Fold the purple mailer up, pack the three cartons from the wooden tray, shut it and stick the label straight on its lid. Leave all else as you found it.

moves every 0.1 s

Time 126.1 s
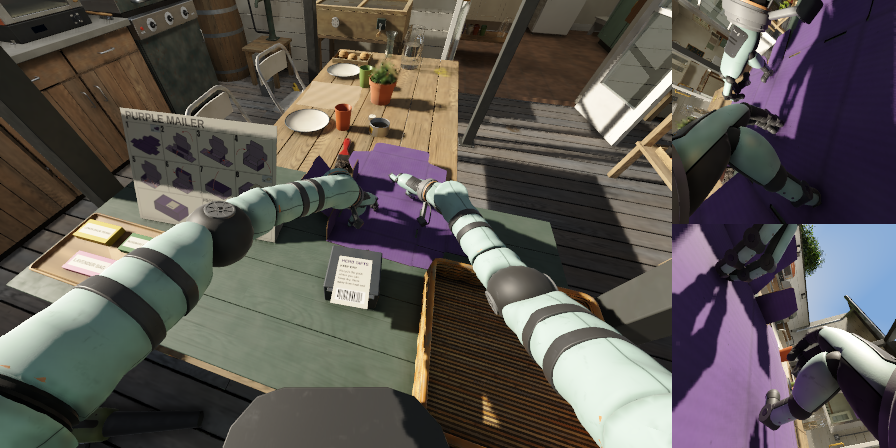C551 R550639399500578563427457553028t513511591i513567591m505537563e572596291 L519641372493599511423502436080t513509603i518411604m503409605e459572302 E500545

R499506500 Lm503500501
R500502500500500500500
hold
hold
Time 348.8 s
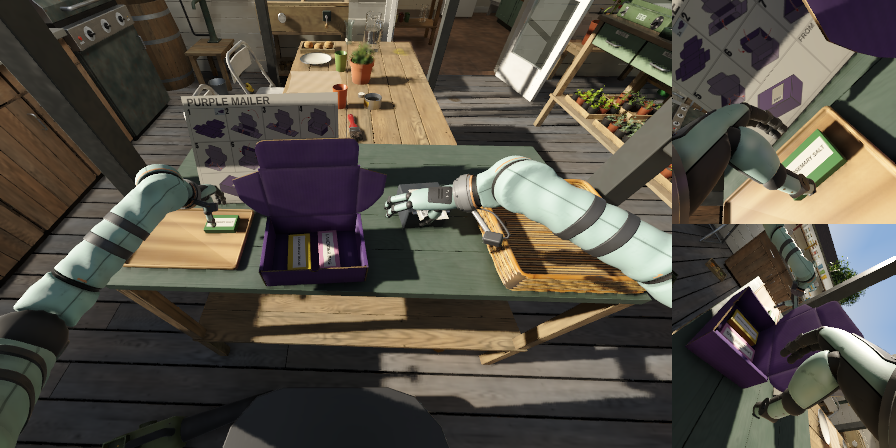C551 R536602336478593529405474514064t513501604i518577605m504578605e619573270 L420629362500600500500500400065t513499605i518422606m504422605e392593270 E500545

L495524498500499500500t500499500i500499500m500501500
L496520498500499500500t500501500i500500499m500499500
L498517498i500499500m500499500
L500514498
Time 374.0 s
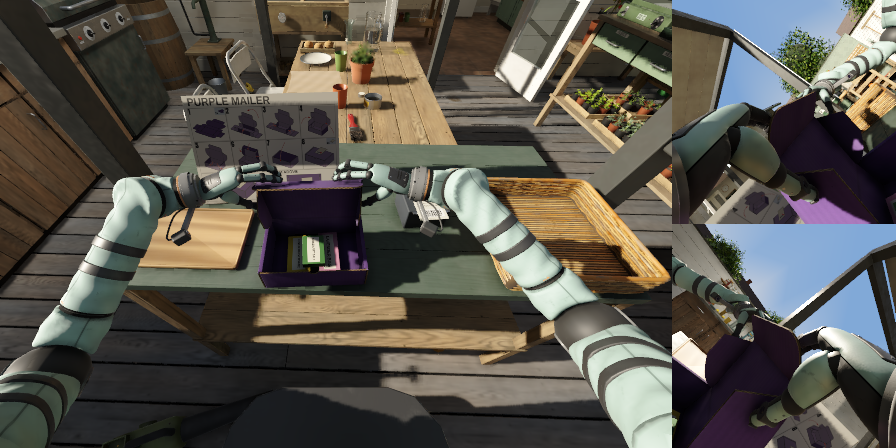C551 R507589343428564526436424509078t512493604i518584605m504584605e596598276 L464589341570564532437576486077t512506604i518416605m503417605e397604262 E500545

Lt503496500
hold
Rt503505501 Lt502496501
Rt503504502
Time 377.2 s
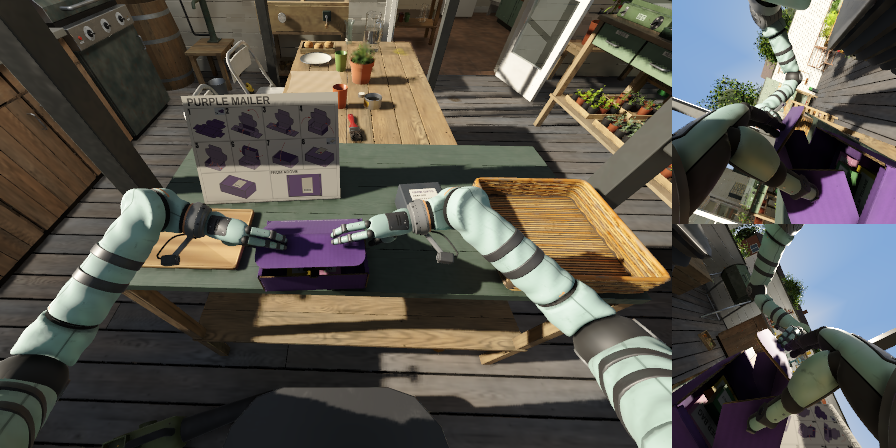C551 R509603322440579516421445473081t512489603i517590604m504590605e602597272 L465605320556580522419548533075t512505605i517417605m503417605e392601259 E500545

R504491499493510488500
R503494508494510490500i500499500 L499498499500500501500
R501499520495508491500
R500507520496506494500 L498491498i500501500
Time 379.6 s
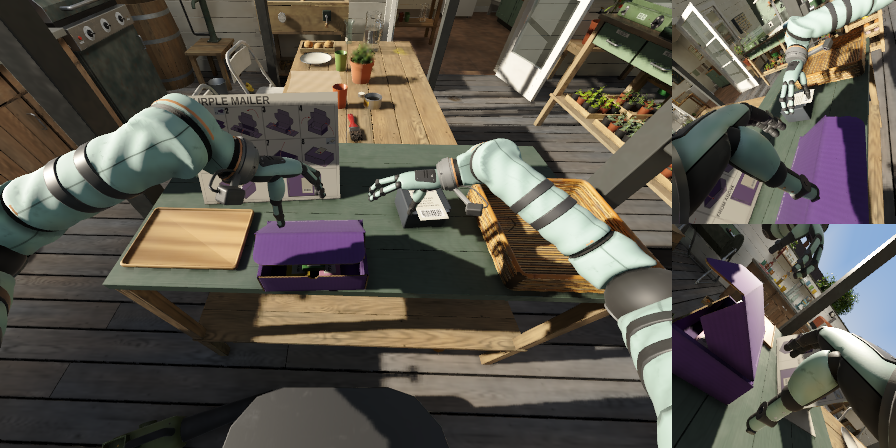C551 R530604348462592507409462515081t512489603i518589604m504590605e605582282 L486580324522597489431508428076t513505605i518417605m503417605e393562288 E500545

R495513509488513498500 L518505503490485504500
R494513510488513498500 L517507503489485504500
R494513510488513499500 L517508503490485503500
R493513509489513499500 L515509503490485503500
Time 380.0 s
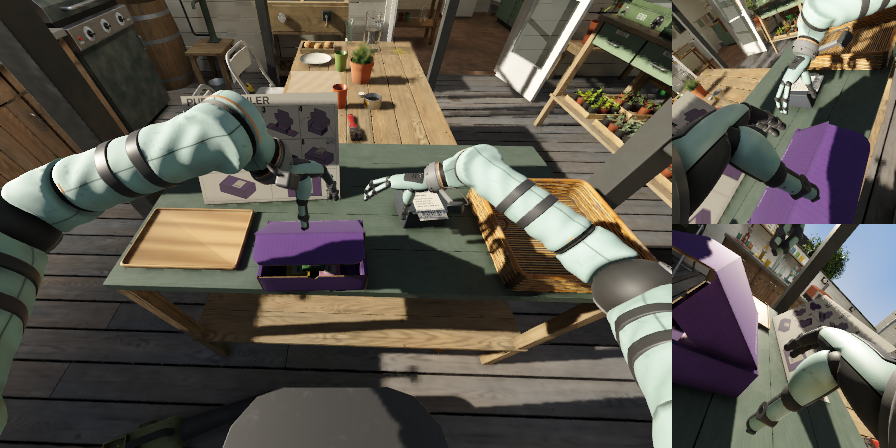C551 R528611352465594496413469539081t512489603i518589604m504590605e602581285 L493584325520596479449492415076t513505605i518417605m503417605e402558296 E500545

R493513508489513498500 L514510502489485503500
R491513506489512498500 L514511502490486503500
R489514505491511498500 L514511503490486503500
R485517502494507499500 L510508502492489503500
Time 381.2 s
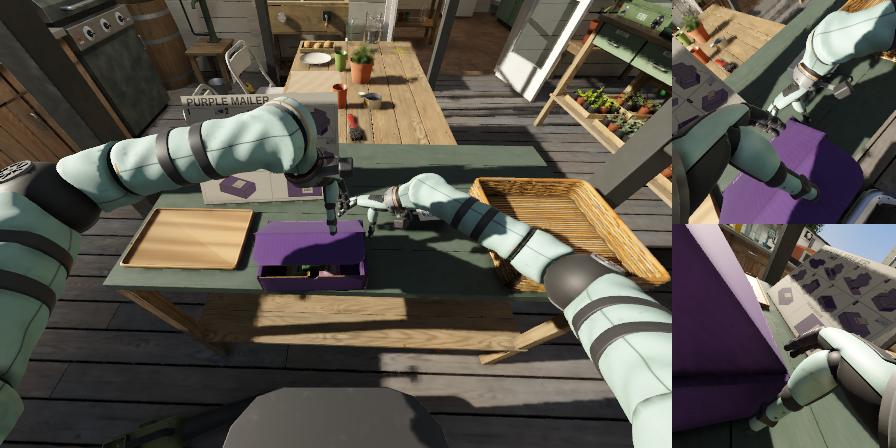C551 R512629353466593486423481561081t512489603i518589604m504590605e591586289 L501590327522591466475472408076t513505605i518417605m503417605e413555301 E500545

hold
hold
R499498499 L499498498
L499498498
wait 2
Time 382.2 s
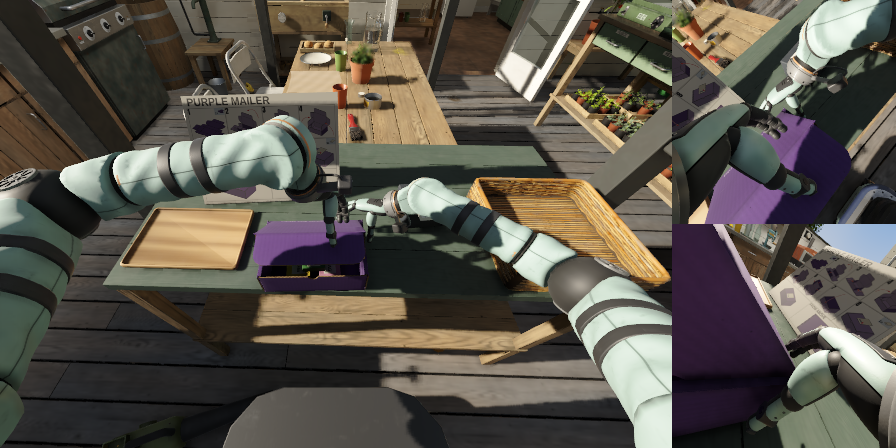C551 R511630350466593486424481561081t512489603i518589604m504590605e592587288 L501595321521591464473470409066t513500605i518422605m503421605e412557301 E500545

R499499493 L500511489507501499500t500494501i500504501
L499509492514500498500t500499500i500501500
L499507494518500498500t500494500i500503500m500502500e494518494
L500506494518500498500t500486500i500509500m500505500e495520494
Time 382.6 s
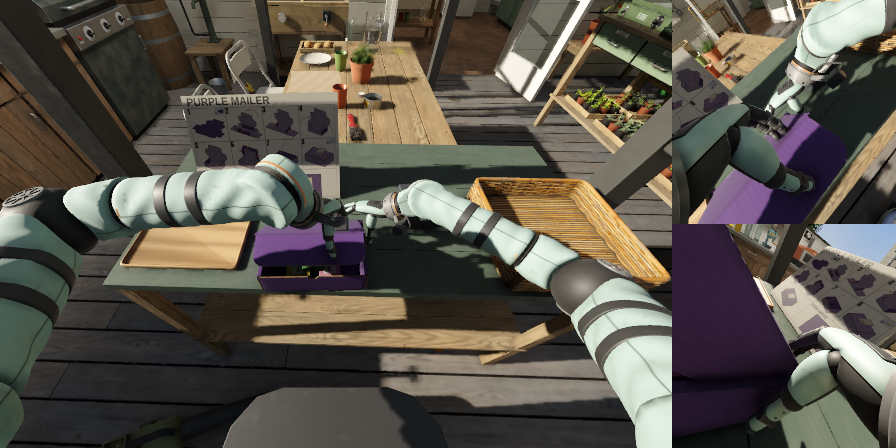C551 R511630349466593486424481562081t512489603i518589604m504590605e593587288 L501599319524596484472491404059t513495605i518425606m503423605e410563299 E500545

L500504495518500497500t500484499i500510500m500506499
L500503497518500497500t500505499i500497499m500499500
R500499499 L499505498518500497500t499512499i500492499
L499508500518500496500t499516499
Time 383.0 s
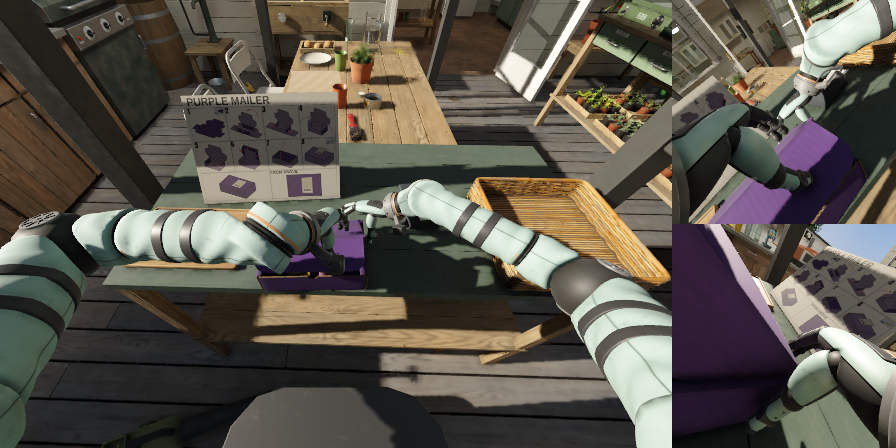C551 R511630349466593486423481561081t512489603i518589604m504590605e593587288 L501602320528595510473518406059t513495605i518424605m503424605e408571296 E500545

L499512506515501497500t499511499i500497500
L499515511510501498500t499507499
L499515514503500500500t498502499i500501500
L499512514497500501500t498499500
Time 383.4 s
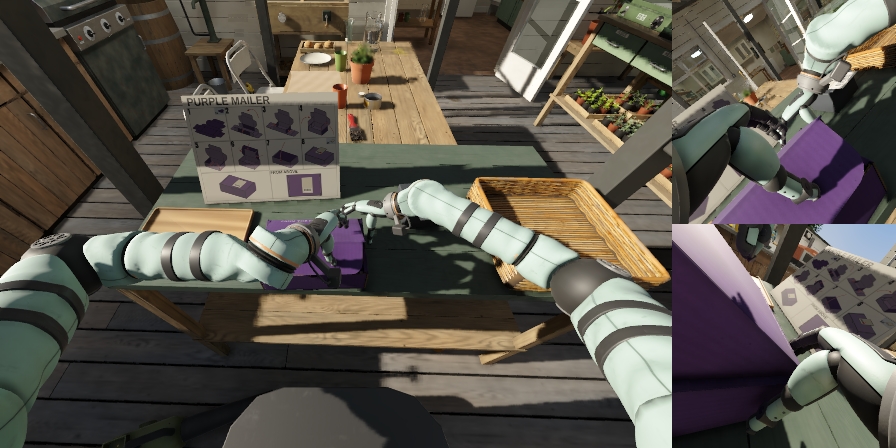C551 R511630349466593486424481562081t512489603i518590604m504590605e593587288 L501608325530593519472528408069t515506603i518423605m503423605e406578292 E500545

L499510508t497496500
L499508502501500500500t497494501
L500505498504500499500t496493501
Ri501498501 L500504497504500499500t496493501
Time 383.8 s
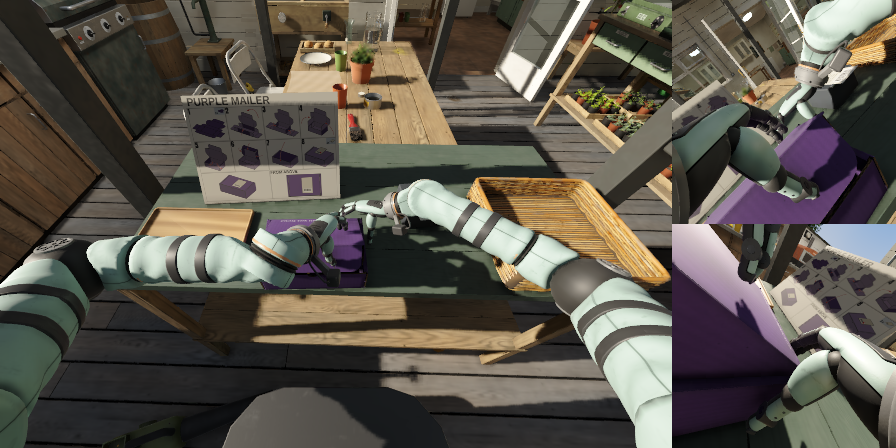C551 R511630349466593486424481562081t512489603i517591603m504590605e593587288 L501611326530593520472528408068t514504604i518424605m503423605e406580291 E500545

L500506497501500500500t496492500
Ri501497501 L500508497499500500500t496491500
Ri501496501 L500509497499500500500t496491500e500501499
L500510497499500500500t497492500
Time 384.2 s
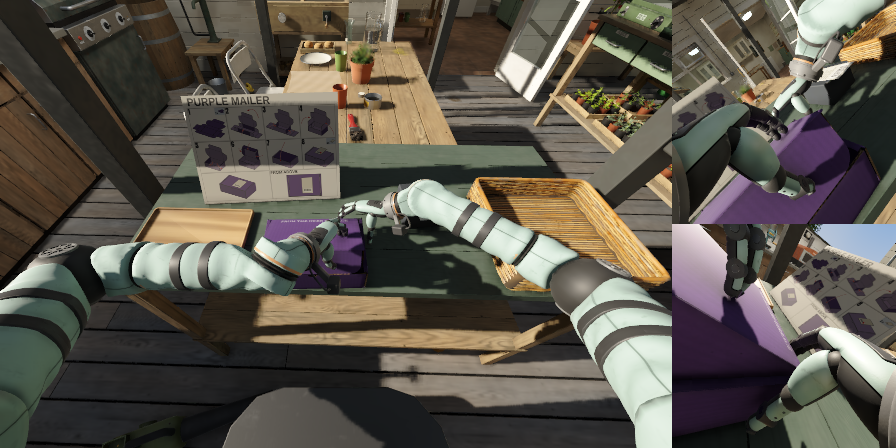C551 R511630349466593486424481562081t512489603i517590604m504590605e593587288 L501615324531593519472528408063t512499604i518424605m503423605e406582290 E500545

Ri501496501 L500511497499500501500
Ri501495501 L500511497498500501500t497494501
Ri502493502 L500510498
Ri502491503 Li500503501m500506501
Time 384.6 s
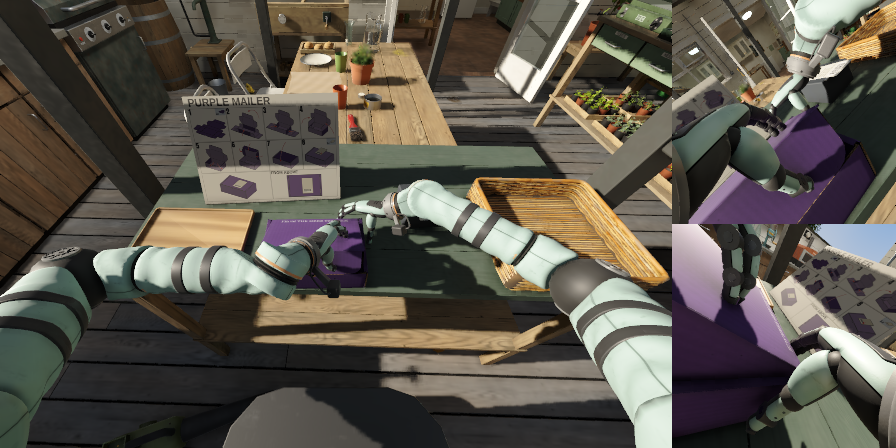C551 R511630350466593486424481562081t512489603i517589603m504590605e593587289 L501616324531593520473528408065t512497605i518420604m504417604e406583290 E500545

Ri502489503 Li500504501m499508501
Ri502488503 L501508500497500501500t498496500i499505501m499509501
Lt500495500i499506501m499504501
Ri502488503 Lt500493500i499508501
Ri502486503 L500508499498500501500
L500503498504500500500t500493500
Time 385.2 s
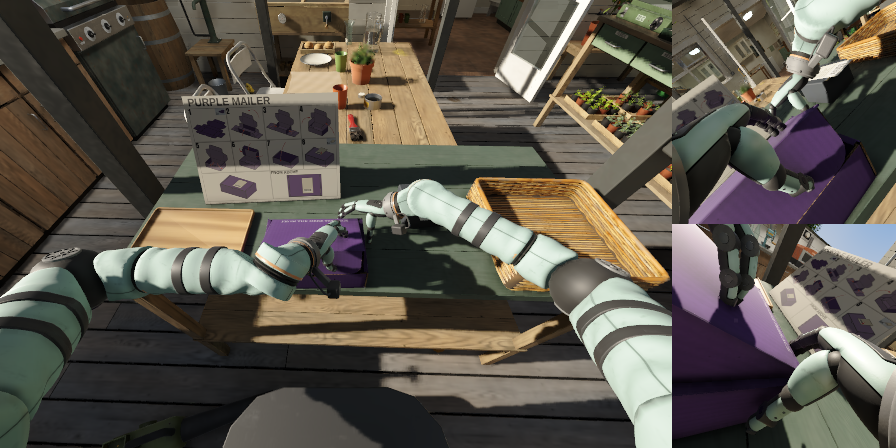C551 R511630350465593486424481562081t512489603i517586605m504590605e593587289 L501617324531593520473529408065t513497604i518420605m504417604e406583289 E500545

Ri502488502 L499498498509501499500
Ri502488502 L499492501506501499500
Ri501489502 L500489504501500500500i500504500
Ri501489502 L500490507497499501500t498494500i500501500
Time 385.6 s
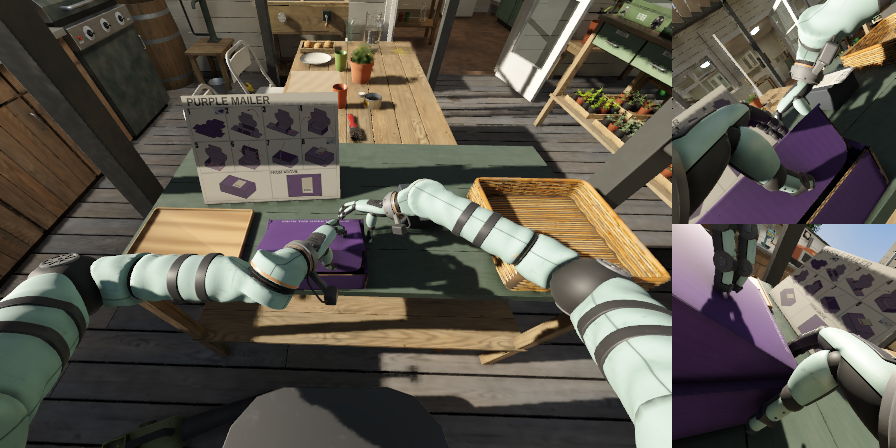C551 R511630350465593486424481562081t512489603i518583605m504590605e593587288 L500614324532591527473536411060t514496604i517426606m503421605e405584288 E500545

L500495509495499501500t499496500
Ri501490502 L500499508494500501500t498502500i500497500m500502500
L500503505494500501500e502491506
Ri501491502 L500507501496499501500e502496504
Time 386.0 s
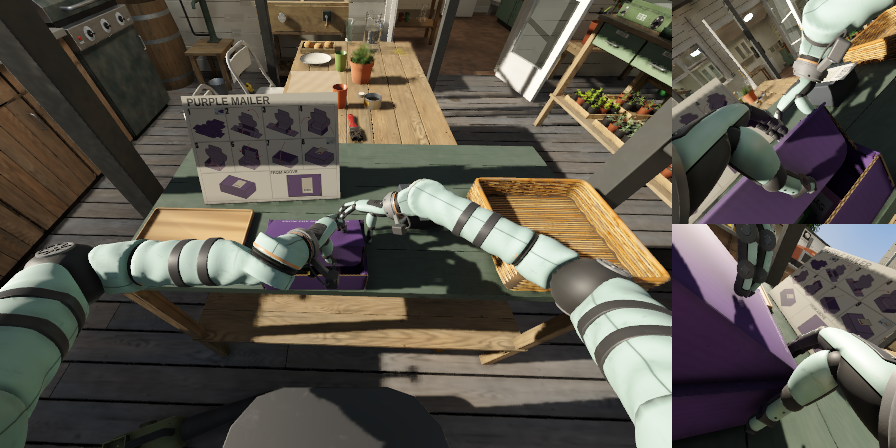C551 R511630350465593487424480562081t512489603i518581606m504590605e593587288 L500614327531593519473528408064t514500604i517424606m503423605e406581290 E500545

Ri501492501 L500509498498500501500e502502500
Ri501493501 L500510496498500501500t497497501
L500510496497500501500t497495501
L500508497
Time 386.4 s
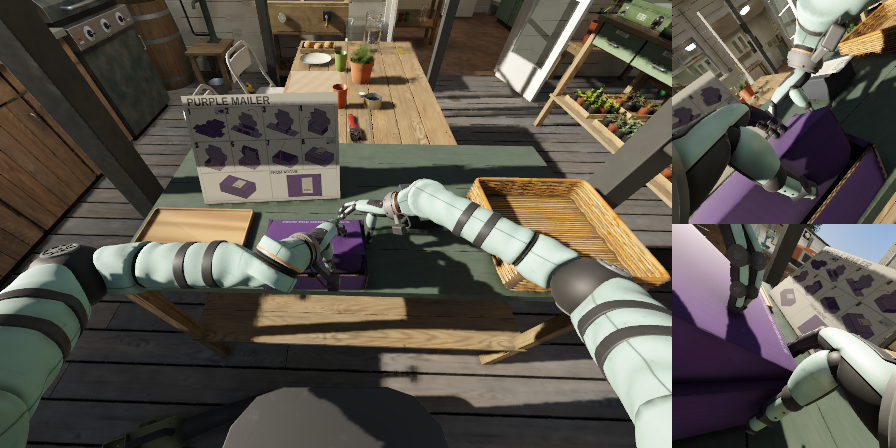C551 R511630350465593487424480562081t512489603i518582606m504590605e593587288 L500618326530594517473525407069t513503604i518423605m503421605e406582290 E500545

Lt497492501m500504501
Ri501492501 Lt497491501
Lt498490500m500505501
L501502499t498495501i500495500m500500501
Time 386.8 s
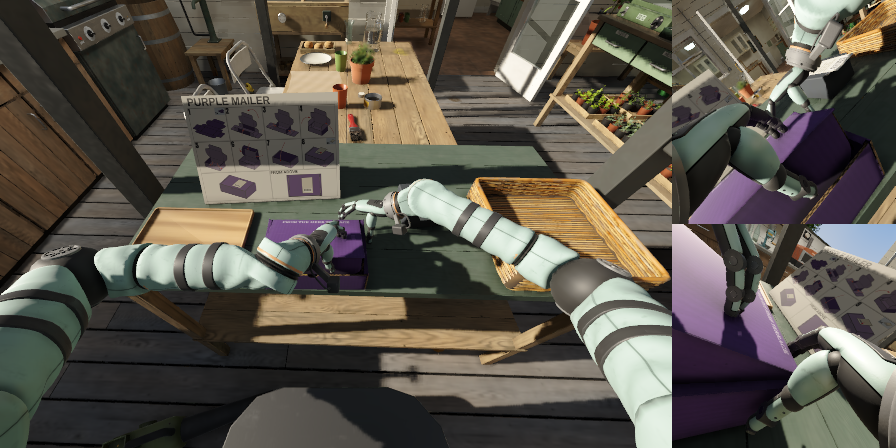C551 R511630350465593487424480562081t512489603i518581606m504590605e593587288 L500618325530594517473525407068t513502604i518423605m503420605e406582290 E500545

Ri501491502 L501502494494501501500t498502500i500491500m500493501
L502502489490501501500t498506500i500489499m500490501
L502502491489500502500t498506499i500492498m501491501
Ri500496500 L502502495488500502500t500506499i500497499m500495501
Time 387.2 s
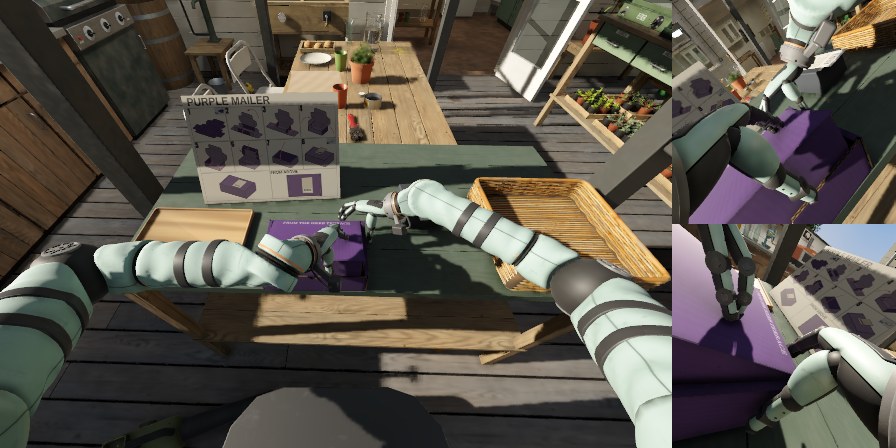C551 R511630349465593486424481562081t512489603i518578607m504590605e593587288 L500619322528596508472516405080t511507604i518411604m504408605e407581291 E500545

Ri500497500 L501502498488499502500t502503499m500499501
Ri500499500 L501501498488499502500t502502500m500502501
Ri500498501 L501502498486499501500m499504501
L500504498485498501500m499505501
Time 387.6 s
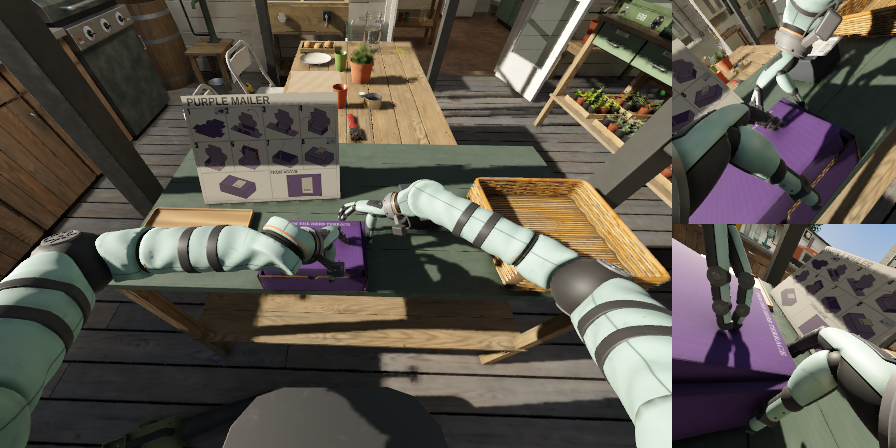C551 R511630349465593486424481562081t512489603i517578607m504590605e593587288 L501620321526596492474499404080t512511603i518412605m504405605e408578293 E500545

Ri501500500 L500504498485498501500m499506501
Ri501501499 L500504497486498501500m499507501
Ri500503499 L500504496491498501500m499508501
Ri500509498 L499506495495498500500m498510502e501499501
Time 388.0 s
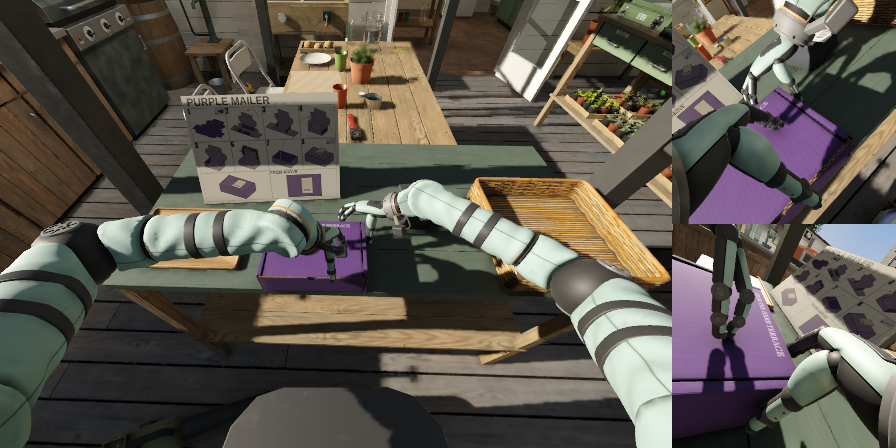C551 R511630349466593486424481561081t512489603i518579607m504590605e593587288 L501621321526594478477484404080t513511603i518412605m505404604e410575295 E500545

Ri500510498 L499506495m497512502
Ri500508498 L500505495m497514503
Lm496516503
L500505496m496518504
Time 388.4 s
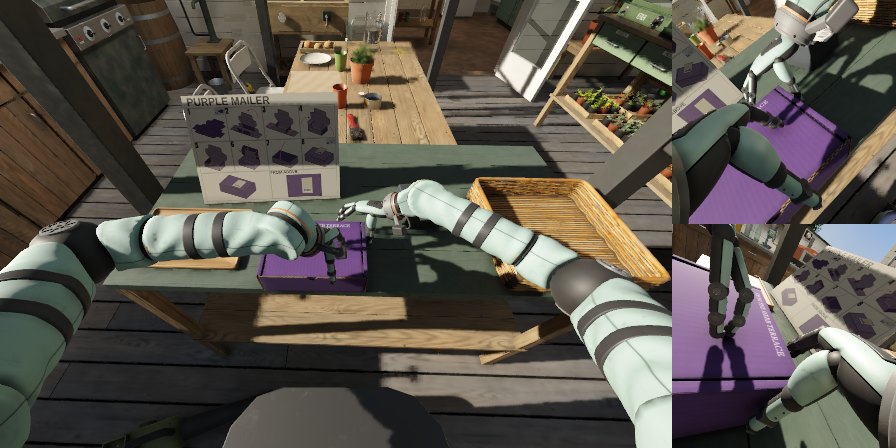C551 R511630349466593486424481561081t512489603i518588605m504590605e593587288 L501621321527594478478484404080t513511603i518412605m506403603e409575295 E500545

Lm496519504
Lm496519504
R500496500t500502501i500497501m500498501 L499502496t500492501i500503501m497516503
R503481503t500508501i500492500m500492500 L497487497t500490501i500505501m498512502
R507466505t500511501i500489500m500488500 L494471499497501501500i500505501m499508501
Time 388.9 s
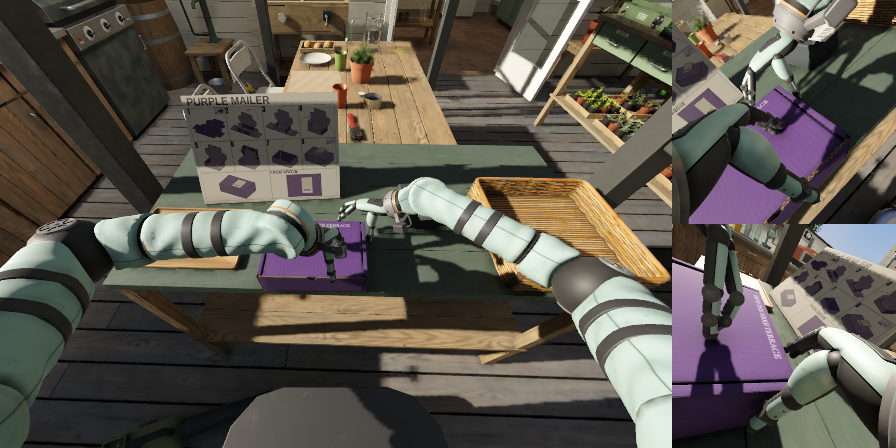C551 R511629349466593486424481562081t512490603i518586605m504589605e593585289 L500620320527594478478483404080t513507604i518413605m504413605e409573296 E500545

R511463505502502500500t500512501i500490500m500489500 L490471503501507501500t500493500i500503500m500505500
R515466503503505500500i500490500m500488500 L487483505504514501500t500494500i500499499m500505500
R520473499506509499500t500506499i500488500m500488500 L484491506506517501500t500494500m500505500
R524480496509513499500t500504498i500489500m500488500 L481495508506518501500t500494500m500505500
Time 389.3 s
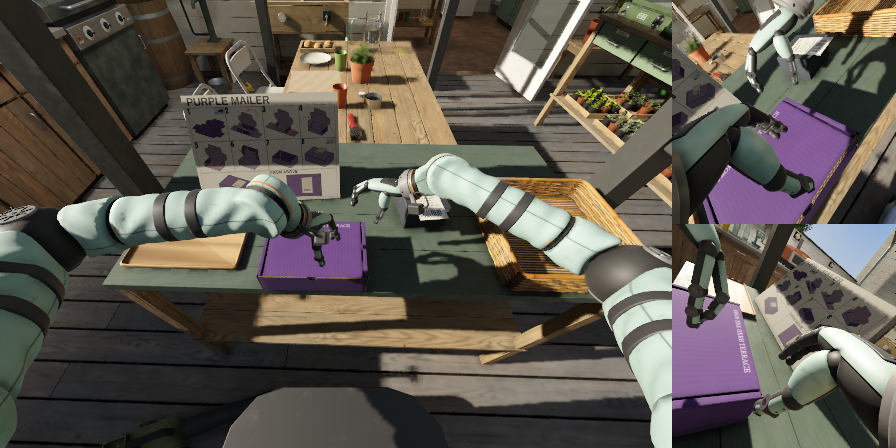C551 R518613352465594494428478566054t512504605i518570606m504572605e601577287 L495611322521595478462487408063t513497604i517421607m503422605e403567294 E500545

R526483495510514500500t500507499i500489500m500488500 L479496509506518501500t500494500m500505500
R527484495510514500500t500511500i500494500m500489500 L479497509507518501500t500494500i500492498m500505500
R527486495510514500500t500512500i500494500m500495500 L479497509507518501500t500495500m500505500
R526489495510514500500t500511500m500496500 L479498508507518501500t500495500m500505500
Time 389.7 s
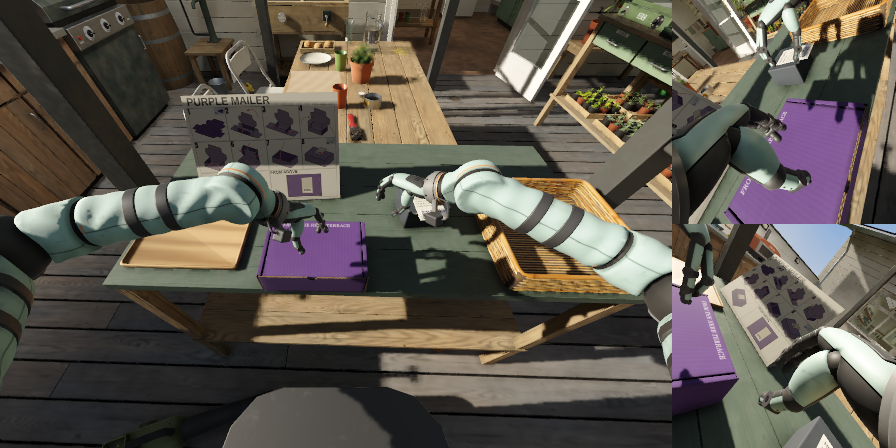C551 R530606351467593516444467576033t512514605i518560606m504559605e613575277 L485610327514597483438495421056t513490604i517416606m503427605e395565289 E500545

R526493495509514500500t501506499i500493498m500497499 L479497509507518501500t500496500m500505500
R526495495510515500500t501500500i500499500m500499500 L479497509507518501500t500496500m500505500
R526498495510515500500t500501500i500499500m500499500 L479498509507518502500t500497500m500505500
R526501495510515499500t501511498i500495499m500497499 L479497508507518502500t500497500m500505500
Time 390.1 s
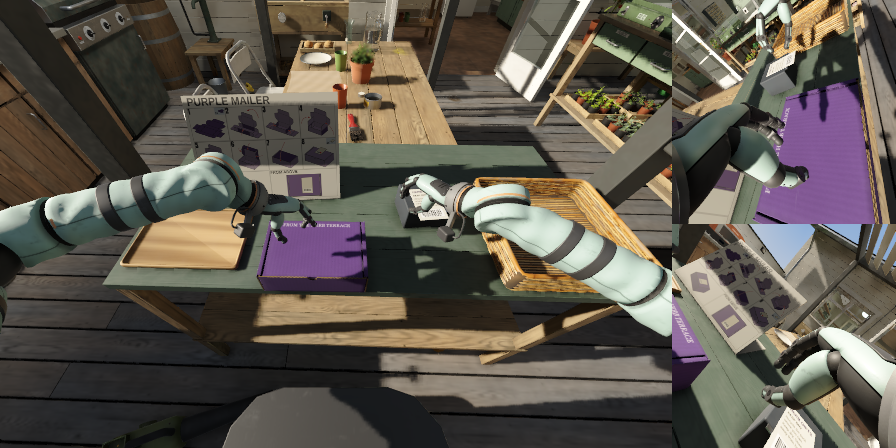C551 R542604350472589536462455581026t513519604i518556605m504557605e618582266 L476609332509599490419501441050t513486604i517413605m503433605e390564285 E500545

R526505496510515499500t500501500i500501500m499500500 L479497508507518501500m500505500
R526508496510514500500t499500500 L479497509506518501500t500498500m500505500
R526510496511514499500m500502501 L479497509507518501500t500498500m500505500
R526511496511515499500 L480498508507517501500t500498500m500505500
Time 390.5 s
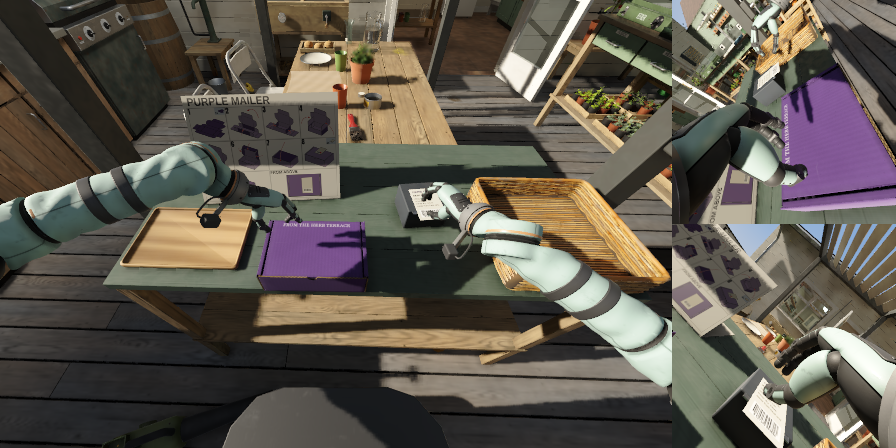C551 R554607349482582554479443579023t513522604i518557605m503557605e617594253 L467608336506600498406505465045t513484604i517413605m503439605e387564282 E500545

R526511495510515500500i500501500 L488499504504511501500t500498500m500505500
R524510496509514500500 L496498501t500498500m500505500
R515507497506509499500 Lt500498500m500505500
Lt500498500m500505500
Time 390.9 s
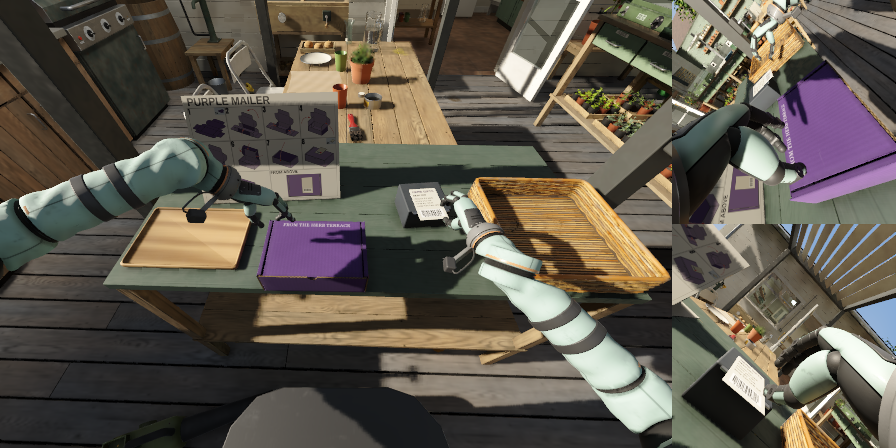C551 R564611348494575566493433574024t512521604i518557605m504558606e610606241 L463608338505600501403505474040t513482604i517413605m503445605e387564282 E500545

Lt500498500m500505500
Lt500498500m500505500
Lt500498500m500505500
Lt500498500m500506500
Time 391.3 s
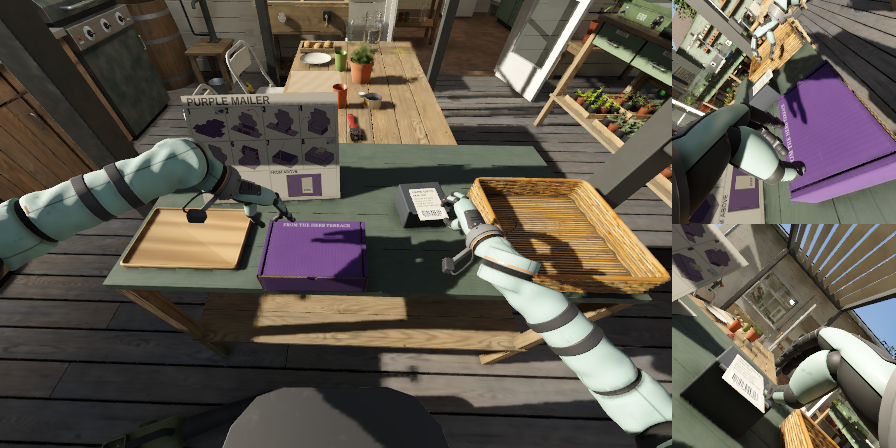C551 R564612348494575566493433574024t512521604i518558605m504558606e610606241 L464608338505600501403505474035t513480604i517413605m503451606e387564282 E500545

Lt500497500m500506500
Lm500505500
Lt500497500
Lt500497500
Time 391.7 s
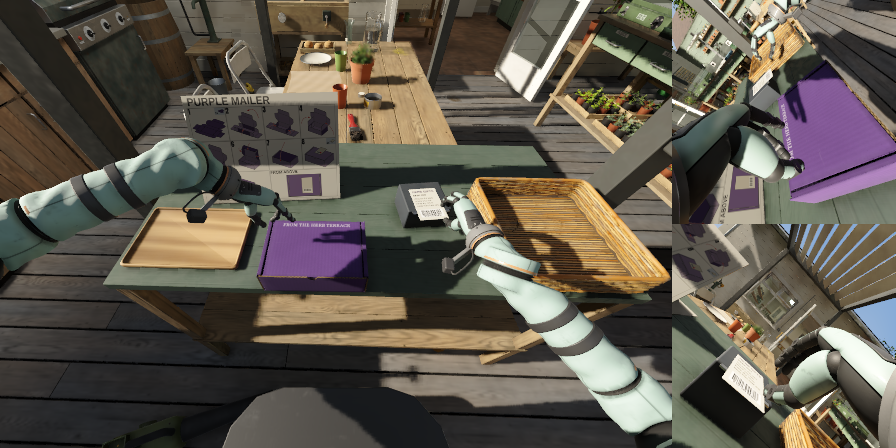C551 R564612348494575566493433574024t512521604i518558605m504558606e610606241 L463608338505600501403505474028t513477604i517413605m503458606e387564282 E500545

hold
Lt500498500
Lt500498500
Lt499498500
Lt499497500
hold
Lt500497500
Lt500497500
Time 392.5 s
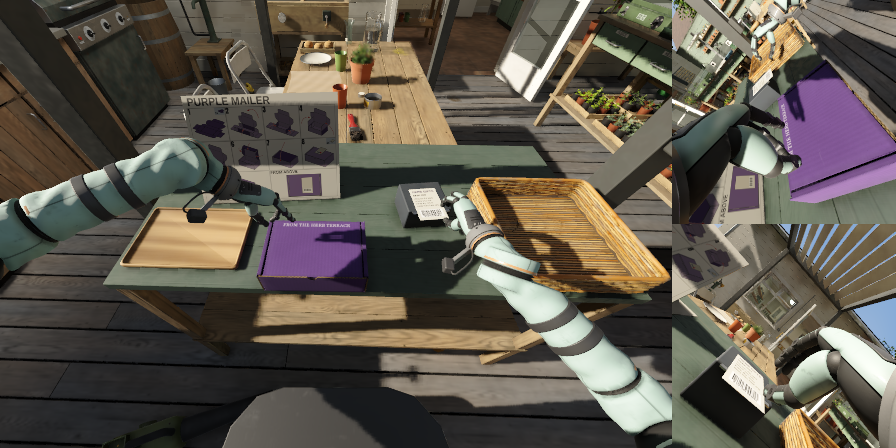C551 R564612348494575566493433574024t512521604i518558605m504558606e610606241 L463608338505600501403505474023t513471604i517413605m503458606e387564282 E500545

Lt500497500
Lt500497500
Lt500497500
Lt500497500
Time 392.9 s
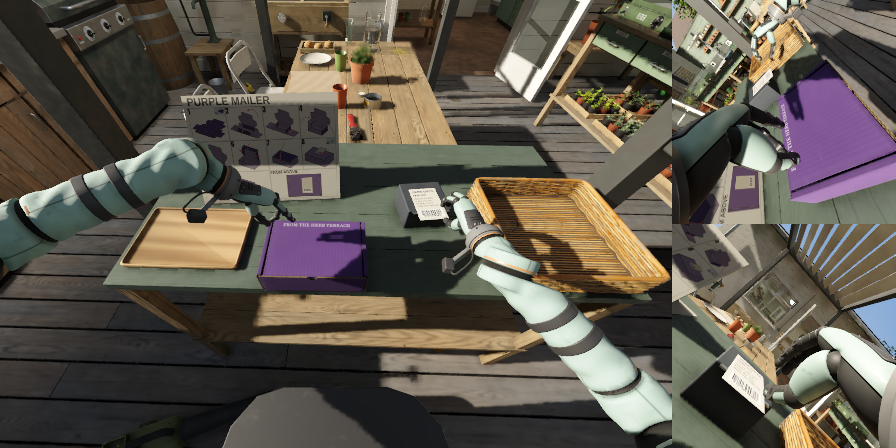C551 R564612348494575566493433574024t512521604i518558605m504558606e610606241 L463608338505600501403505474019t513468604i517413605m503458606e387564282 E500545

Lt500497500
Lt500497500
Lt500498500m500501499
Lt501492497i500507502m500504498
Lt500498500i500503501m500501500
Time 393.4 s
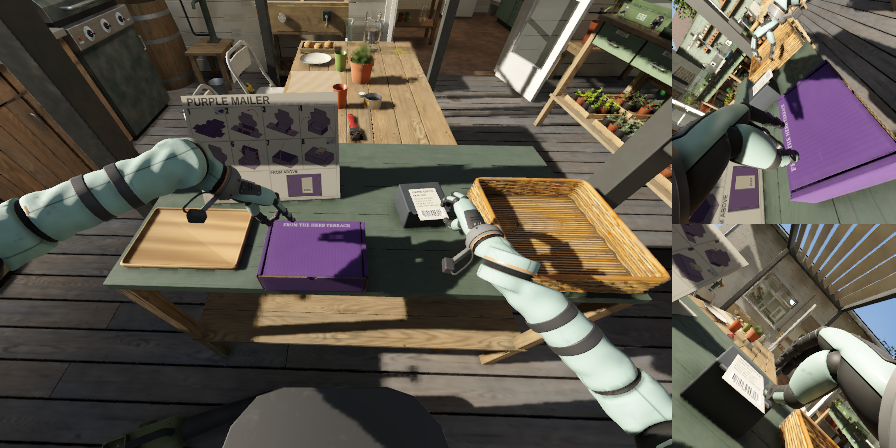C551 R564612348494575566493433574024t512521604i518558605m504558606e610606241 L463608338505600501403505474015t513464604i517414605m503459605e387564282 E500545

Li500503500
Lm500499500
Li500501499
Li500503500
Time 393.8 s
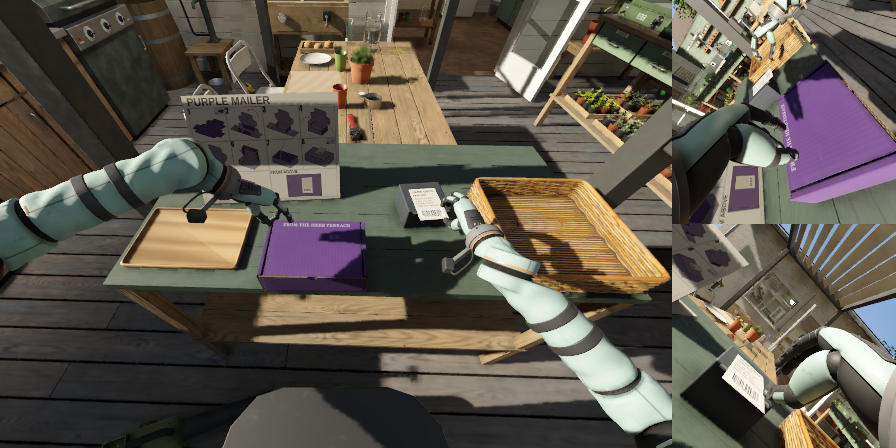C551 R564612348494575566493433574024t512521604i518558605m504558606e610606241 L464608338505600501403505474012t513463605i517418606m503458605e387564282 E500545

Li500504500
Li500504500
Li500504500
Li501504500
Li501504500
Li500504500
Li500504500
Li500504500
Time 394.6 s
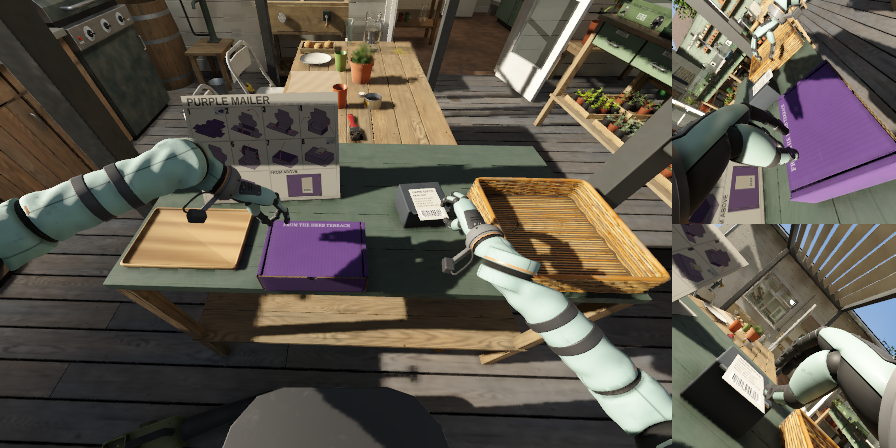C551 R564612348494575566493433574024t512521604i518558605m504558606e610606241 L463608338505600501403505474008t513463605i518428606m503458605e387564282 E500545

Li500504500
Li500504500
Li500505500
Li500505500
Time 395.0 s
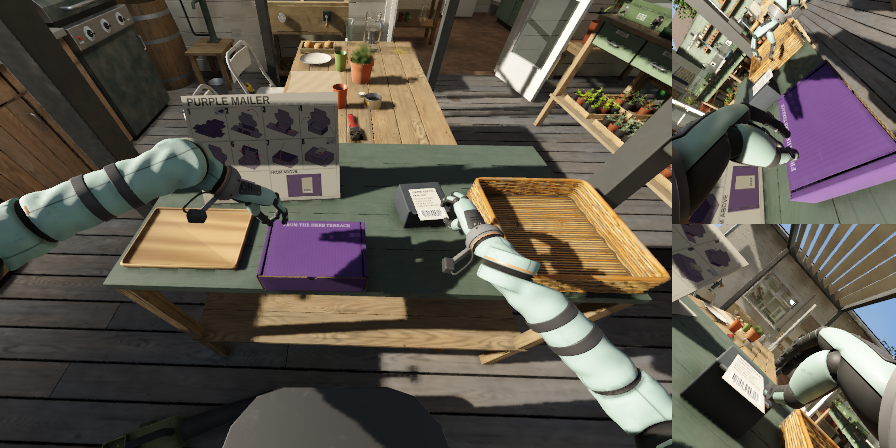C551 R564612348494575566493433574024t512521604i518558605m504558606e610606241 L463608338505600501403505474005t513463605i518433606m503458605e387564282 E500545

Li500505500
R499503502 Li500506500
R498512507 Li500506500
R497520510 Li500506500
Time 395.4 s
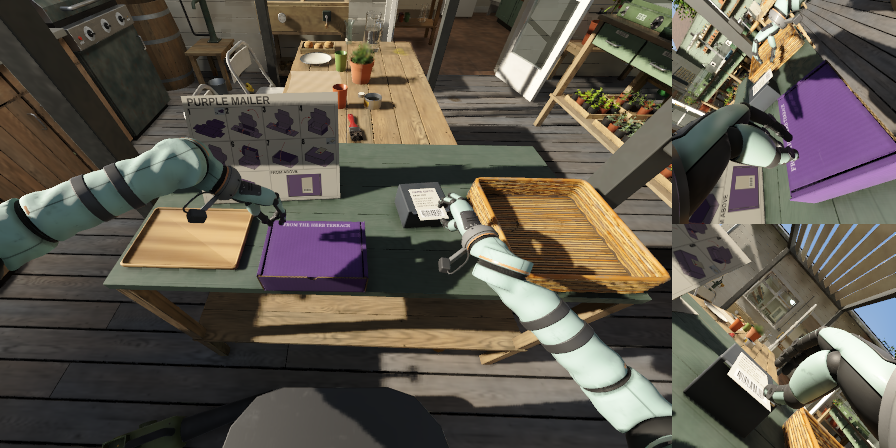C551 R564614350494574566493433574024t512521604i518558605m504558606e608608242 L463608338505600501403505474002t513463605i518439606m503458605e387564282 E500545

R496523511 Li500506500
R496520511 Li500506500
R498514510 Li500506500
R499509507 Li500506500
